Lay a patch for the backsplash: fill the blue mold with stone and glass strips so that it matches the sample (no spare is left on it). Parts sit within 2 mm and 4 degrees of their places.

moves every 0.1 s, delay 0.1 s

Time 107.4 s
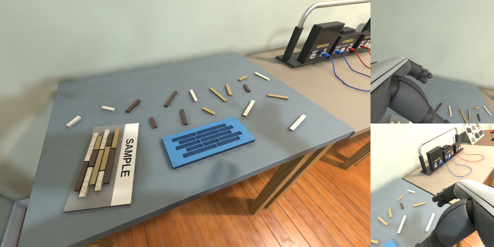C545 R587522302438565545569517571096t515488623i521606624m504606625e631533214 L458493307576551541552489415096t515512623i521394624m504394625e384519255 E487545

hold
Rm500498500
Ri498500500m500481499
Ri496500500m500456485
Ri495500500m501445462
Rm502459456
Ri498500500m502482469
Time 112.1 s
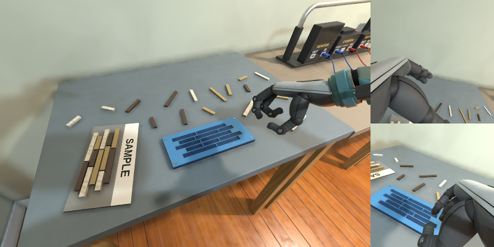C545 R546573318455587483457496590010t517529606i518565607m506543574e627567262 L458493307576551541552489415096t515512623i521394624m504394625e385519255 E487545

R515533497500502504500e493535469
R520534496500503503500e492530465
R523534495499504501500e493526462
R525534493499506499500e492520461
R527533490499507498500e493515460
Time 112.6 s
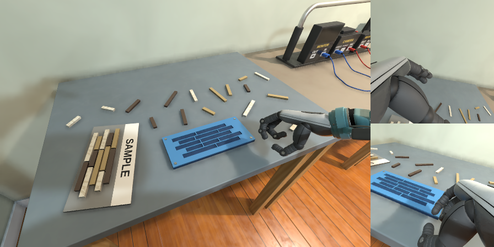C545 R556591316450585485463494593010t517529606i518565607m506543574e623583244 L458494307576551541552489415096t515512623i521394624m504394625e384519255 E487545

R529532487498507497500e493510460
R530530486498506496500e493506462
R529527484497506496500e493502465
R529528482496506494500e494500467
R529534481494506494500i498500504e493499468
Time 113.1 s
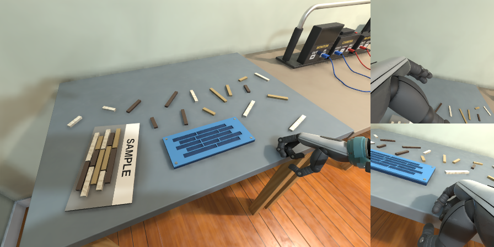C545 R571601310452588492474494596011t517529606i520567603m506543574e620586226 L458494307576550541552489415096t515512623i521394624m504394625e385519256 E487545

R502502502500500501500t500497500i497500506e500499501
R497500505500499502500i497502506
Ri496503507
Ri496505506
Ri496507505
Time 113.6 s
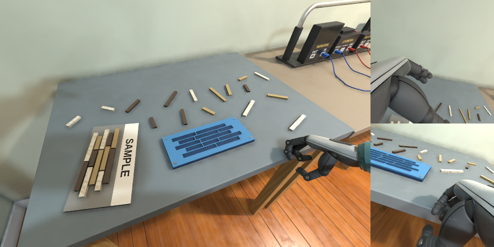C545 R571600309452588494474492596012t517526606i518563607m506544574e619586224 L458493307576551541552489415096t515512623i521394624m504394625e385519255 E487545

Ri496508505
R500503501e502495502 L501498501e501499500
R500497501i496509504e503491501 L501492500e503495502
R499490501i496510504e503485502 L501485499e505490501
R499481502e503481503 L501479499e506485500
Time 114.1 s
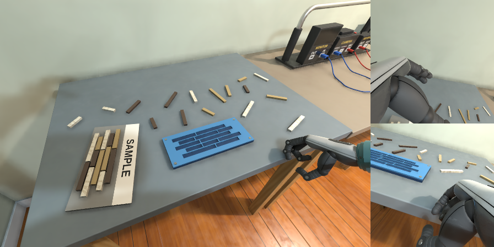C545 R571601310452588493474493596016t518526606i516570611m506544574e619586225 L458493308576550541552489415096t515512623i521394624m504394625e385519257 E487545

R499474501i499501499e504477504 L500474499501500500500e506481499
R499469500500500500500i501495496e505475504 L500470499e507478499
R499473500e505476502 L501474500e506479498
R500477500e503478501 L500478500e505481498
R500479500e502479500 L500480500e504482497
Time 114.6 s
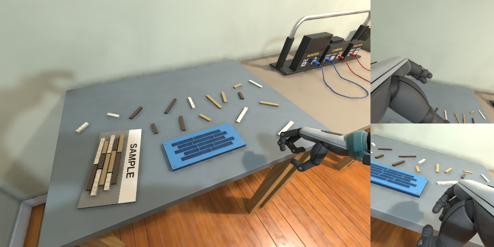C545 R570599316452588493474494596015t517526606i517569608m506544574e620586232 L457491313576550541552490415096t515512623i521394624m504394625e387521262 E487545

R499479500e502478500 L500480500e504482497
R500478500i500499500e503477501 L500478501e504481498
R500478500e503478501 L500478501e505481498
R500480500e502480501 L500480501e504482498
R500482501e501481501 L500482501e504484498
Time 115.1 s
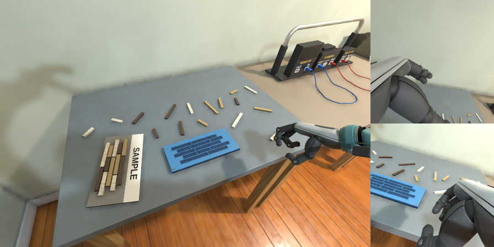C545 R568599320452588493474494596015t517526606i517568608m506544574e620586237 L456492318576550541552490415096t515512623i521394624m504394625e388523265 E487545

R500482501e501480500 L500482501e504484499
R500480500e501479500 L499481501e504483499
R500481500e501479500 L499481501499500500500e504484499
R500485500e500480499 L499486501e504487500
R500491501499500500500e500486499 L500492502e503493501
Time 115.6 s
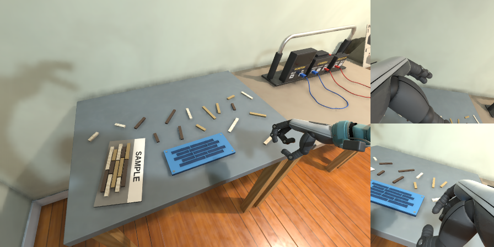C545 R568601324452588493474494596015t517526606i517568608m506544574e620587241 L455493322576550540552489415096t515512623i521394624m504394625e390526268 E487545

Re500494500 Le502499502
hold
R500500500
L500499500
hold
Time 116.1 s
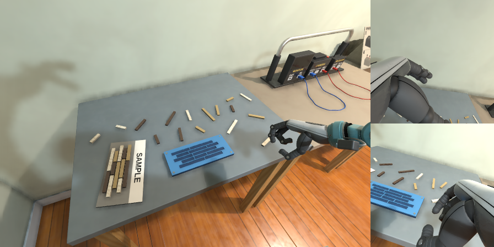C545 R567602325452588492474495596015t517526606i517568608m506544574e619587241 L454495323576551540552489415096t515512623i521394624m504394625e390527269 E487545

B501500503
B503500512
B506500525
B509499539
B512499551
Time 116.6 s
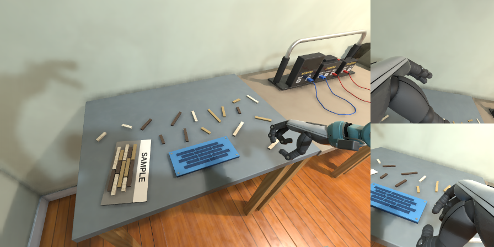C545 R567602325452588492474495596015t517526606i517568608m506544574e619587242 L454495323576551541552489415096t515512623i521394624m504394625e390527269 E487545

B514499561
B516499568
B517499573
B517499573
B516499570
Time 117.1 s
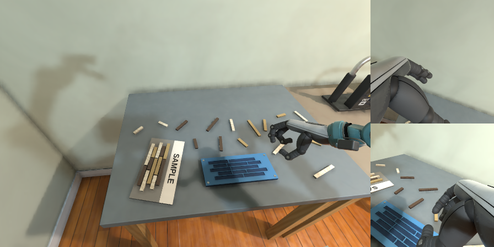C545 R567602325452588492474495596015t517526606i517568608m506544574e619587241 L454495323576550541552489415096t515512623i521394624m504394625e390527269 E487545

B515500565
B513500557
B511499546
B508499532
B504500518
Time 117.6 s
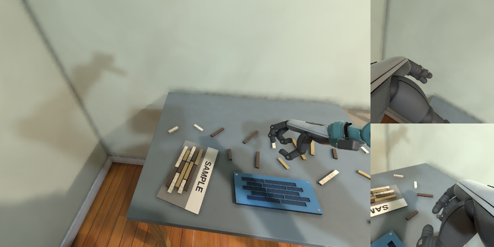C545 R567602325452588492474495596015t517526606i517568608m506544574e620587241 L454495323576550541552489415096t515512623i521394624m504394625e390527269 E487545

hold
hold
hold
hold
hold
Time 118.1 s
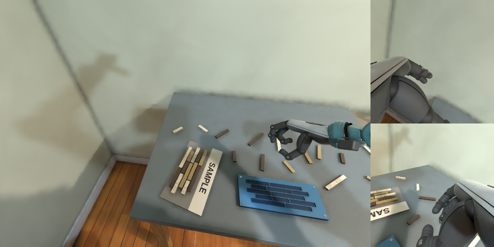C545 R567602325452588492474495596015t517526606i517568608m506544574e619587241 L454495323576551541552489415096t515512623i521394624m504394625e390527269 E487545

hold
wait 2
E499500
E484500
E456499
E426498
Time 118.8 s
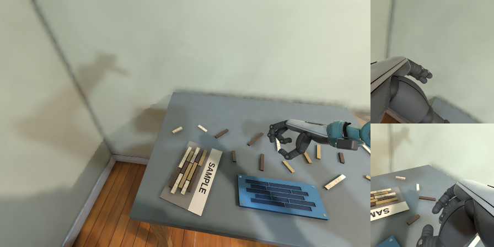C545 R564602327453588491471495596015t517526606i517568608m506544574e619587245 L451495321575551543555489417096t515512623i521394624m504394625e389527266 E485545

E408498
E412498
E436499
hold
hold
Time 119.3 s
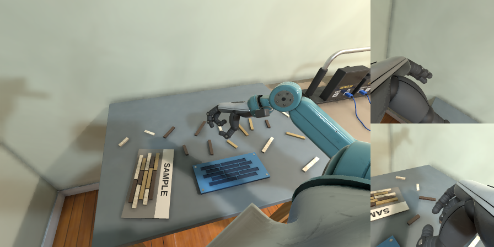C545 R520602344460588472435495576015t517526606i517568608m506544574e603587291 L419495294551551569584489446096t515512623i521394624m504394625e384528218 E461544

hold
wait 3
Ri500498500
Rt500501500i500498499
Rt500504499i501495498m500500498
Rt500502500i500498500m500500501
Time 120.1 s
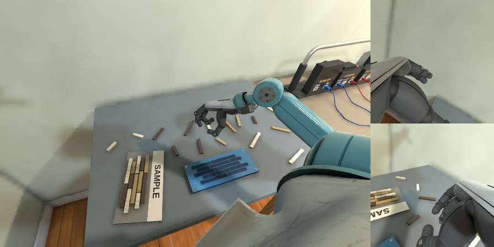C545 R516602345461588471433495574012t517527606i517566607m506543574e601587294 L417495291549551571585489449096t515512623i521394624m504394625e384528214 E459544

Rt500503499i500497499m500500499
Rt500498501i500501501m500500501
Rt500499501
Rt500500501
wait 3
R504504503500499500500
R509508505500497499500
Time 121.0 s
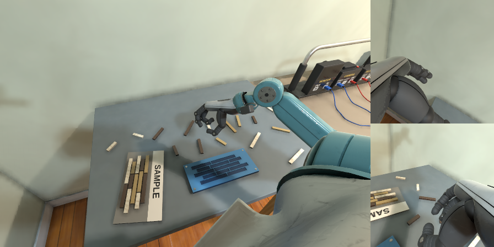C545 R517603345461588471432495573010t517529607i518565608m506543574e601587294 L417495291549551571585489449096t515512623i521394624m504394625e384528214 E459544

R513511507500493497500
R514513508500490496500
R514514510500487495500
R514515510500486495500
R514514509500487495500
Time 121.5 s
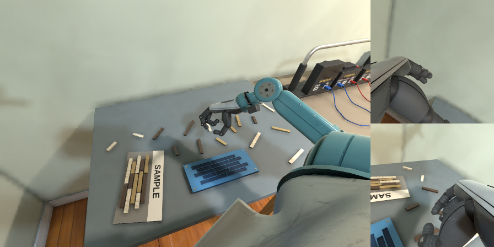C545 R524610349474590465420500559010t517529607i518565608m506543574e601584299 L417495291549551571585489449096t515512623i521394624m504394625e384528214 E459544

R514513508500490496500
R512510507500494497500
R508508505500497499500
R504504502
R502502501
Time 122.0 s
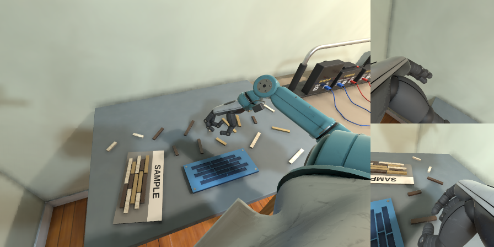C545 R530615352481591462414503550010t517529607i518565608m506543574e601582302 L417495291549551571585489449096t515512623i521394624m504394625e384528214 E459544

R501500500500500499500
R500500500
hold
R499500500
R496501502
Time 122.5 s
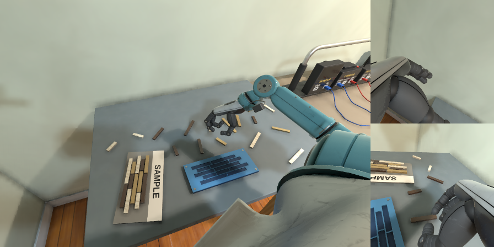C545 R530615352482591462414504550010t517529607i518565608m506543574e601582302 L417495291549551571585489449096t515512623i521394624m504394625e384528214 E459544

R492501504
R485503508500499500500
R477504511501499500500
R467506515
R460508518501499500500
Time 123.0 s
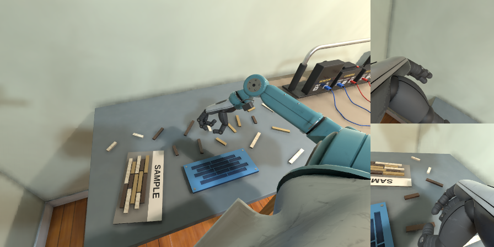C545 R520617357482591462413504549010t517529607i518565608m506543574e595581310 L417495291549551571585489449096t515512623i521394624m504394625e384528214 E459544

R457509520
R456509520502499500500
R455510520
R454510520502499501500
R454511519502499501500
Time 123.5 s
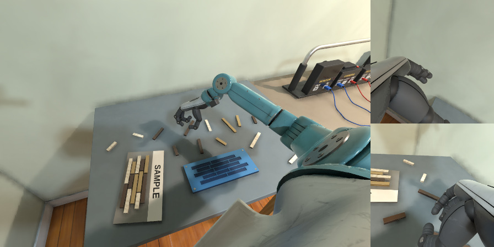C545 R497622368483592463412503547010t517529607i518565608m506543574e575586323 L417495291549551571585489449096t515512623i521394624m504394625e384528214 E459544

R455512518502499500500
R457513516
R461513513502500500500
R469513509
R477512505
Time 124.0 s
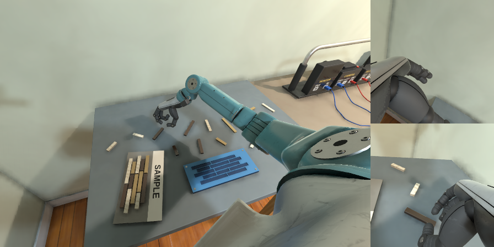C545 R477628376484592465411502546010t517529607i518565608m506543574e552587328 L417495291549551571585489449096t515512623i521394624m504394625e384528214 E459544

R487509502501500500500
R494506500
hold
hold
hold
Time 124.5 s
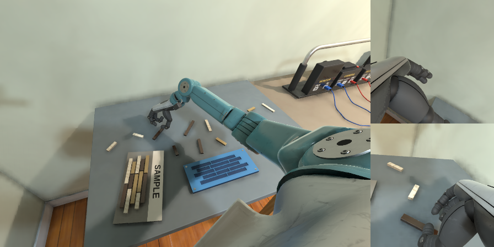C545 R473631376484593466411502546010t517529607i518565608m506543574e548587328 L417495291549551571585489449096t515512623i521394624m504394625e384528214 E459544

R499505497
R497509495500502500500t500502500i500498500
R496512493t500502499i500498499m500500499
R496513494500502500500t500501500i500498500m500501500
R497512494500502500500t500501499i500498499m500501500
R498508496t500503499i500497499m500500498
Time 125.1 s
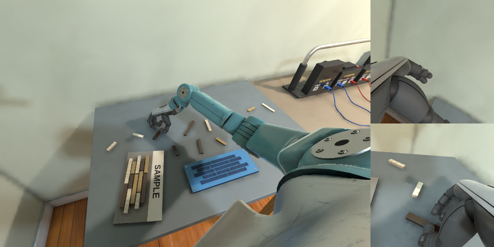C545 R472636373483593466413502549008t517531606i518563608m506544574e549591326 L417495291549551571585489449096t515512623i521394624m504394625e384528214 E459544

R499505497t500500501i500499500m500500501
R499504498t500499501i500501501
Ri500501501
hold
Rt500503500i500497500
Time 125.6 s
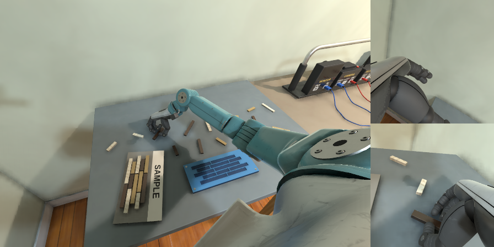C545 R471638372483593466413502549008t517531607i518563608m506544575e549591325 L417495291549551571585489449096t515512623i521394624m504394625e384528214 E459544

Rt500505500i500495500
Ri500495500
Ri501495500
Rt500498499i500499499
Rt501500498i501498498m500500498
Rt501503497i501496497m500500497
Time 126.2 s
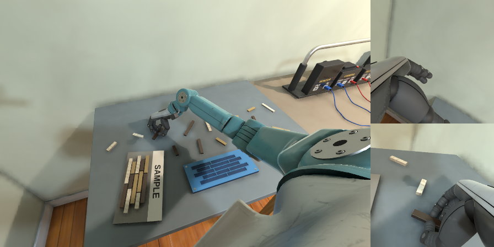C545 R471638372483593466413502549003t517534607i518558608m506544575e549591325 L417495291549551571585489449096t515512623i521394624m504394625e384528214 E459544

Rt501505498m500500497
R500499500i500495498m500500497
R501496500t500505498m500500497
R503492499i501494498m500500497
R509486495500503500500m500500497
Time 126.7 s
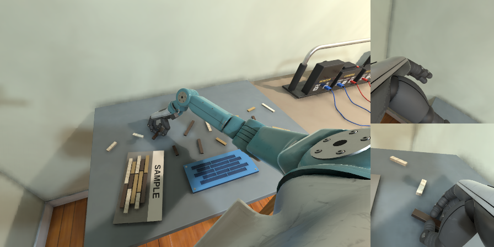C545 R471637372483593467413502549001t518535606i518558608m506544570e550591325 L417495291549551571585489449096t515512623i521394624m504394625e384528214 E459544

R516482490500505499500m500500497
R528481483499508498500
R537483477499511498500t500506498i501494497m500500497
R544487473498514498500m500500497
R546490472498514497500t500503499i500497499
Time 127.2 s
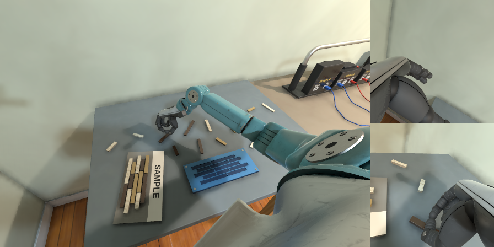C545 R484629364481593469421504561000t518539604i519552606m507544565e572591319 L417495291549550571585489449096t515512623i521394624m504394625e384528214 E459544

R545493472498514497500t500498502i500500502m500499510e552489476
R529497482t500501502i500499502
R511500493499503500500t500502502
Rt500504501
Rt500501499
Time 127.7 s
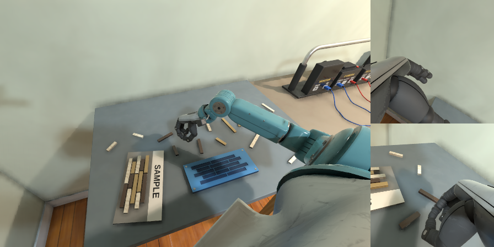C545 R499626355478593471432507573000t518540607i519552608m507543574e587588312 L417495291549550571585489449096t515512623i521394624m504394625e384528214 E459544

R500500500t500502498i500497498m500501498
Rm500500498
R498500502t500500499i500499499m500500498
R495501506500501501500t500495500i499506500m499500500
R490501511501502501500t500490501i498512500m500500502
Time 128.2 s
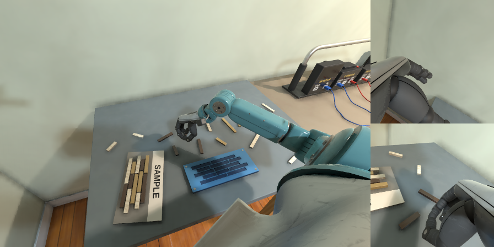C545 R499626356478593470432507573000t517539606i519552608m507543572e586588313 L417495291549551571585489449096t515512623i521394624m504394625e384528214 E459544

R484502517501503501500t500490502i498512500m500500502
R478504523502503502500i499508500
R473505528502504503500t500497500
R474507525502504502500t500499499
R479508518502503502500
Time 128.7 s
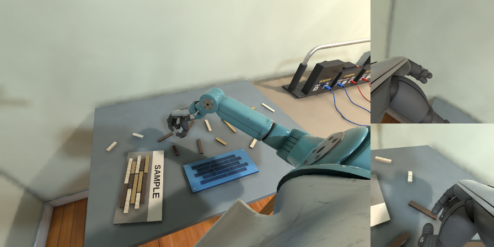C545 R488628367473593474436504577010t517529607i518565608m506543574e572593318 L417495291549551571585489449096t515512623i521394624m504394625e384528214 E459544

R486507510
R493505504
hold
R500501500500501500500
hold
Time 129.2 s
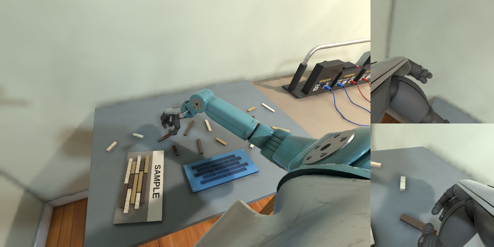C545 R483631371472593475437502578010t517529606i518565608m506543574e568594318 L417495291549551571585489449096t515512623i521394624m504394625e384528214 E459544

hold
R497505498500501500500
R495510496500502500500t500502500i500498500
R494513494500503500500t500502499i500498499m500500499
R494513494500503500500t500502500i500498500m499500500
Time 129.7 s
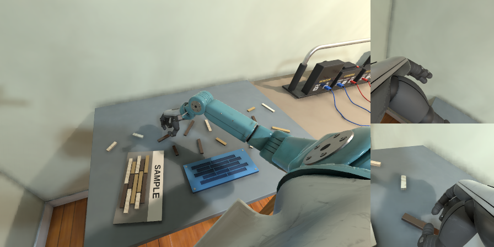C545 R481634370471593476440502580009t517530606i518564608m506543574e567596317 L417495291549551571585489449096t515512623i521394624m504394625e384528214 E459544

R494511495t500501499
R496509497500501500500t500500501m500500501
R497506498t500501499i500498499m500501500
Rt500500501i500499500
R499501499i500500501
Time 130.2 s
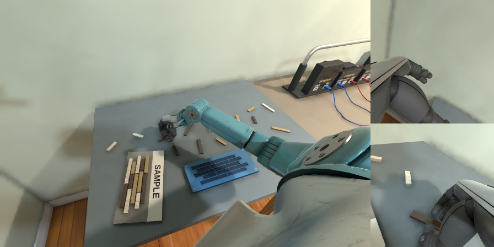C545 R479638368471593477442502581007t517532606i518562607m506543574e565598315 L417495291549551571585489449096t515512623i521394624m504394625e384528214 E459544

Ri500501501m500500501
R500500500t500505500i500495500
hold
Ri501494500
Rt500501500i501494500
Rt500499499i500498499m500500499
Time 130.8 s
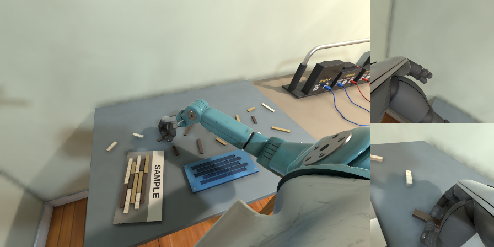C545 R479638368471593477442502581001t517535607i518559609m506543574e565598315 L417495291549551571585489449096t515512623i521394624m504394625e384528214 E459544

Rt501501498i501497497m500500497
Rt501504496i501496496
Rt501505497m500500497
R500498500t500506498i500495498m500500497
R501495499m500500497
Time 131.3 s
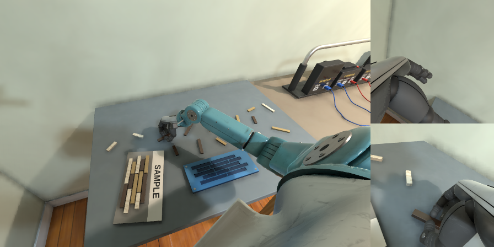C545 R479638368471593477442502581001t518534606i519557607m506544571e565598315 L417495291549551571585489449096t515512623i521394624m504394625e384528214 E459544

R504489498500501500500m500500497
R510484494i501494497m500500497
R519481489499503499500
R528482482498505498500m500500497
R536484478498506498500
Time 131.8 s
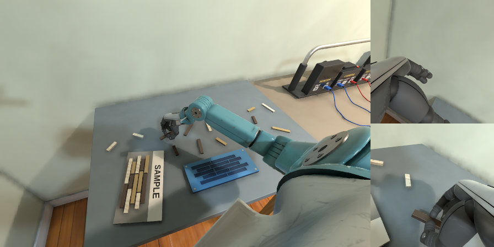C545 R485631364471593477444503583001t518535606i518557608m506544566e574595313 L417495291549550571585489449096t515512623i521394624m504394625e384528214 E459544

R540488475498506498500m500500497
R542492474498506497500
R542494474497506497500
R542496474497507498500m500501499e536487471
R543498474497507498500e533489465
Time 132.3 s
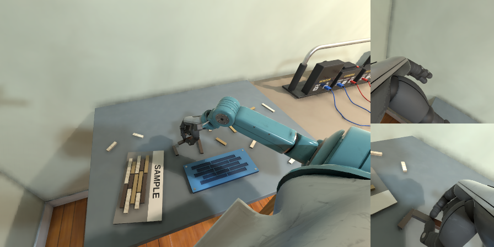C545 R506626351472593477455508589001t518535606i518557608m506544563e595589301 L417495291549550571585489449096t515512623i521394624m504394625e384528214 E459544

R543500474497507497500
R543502474497507497500
R543504474497507498500
R544505474497507498500
R542507475497506498500
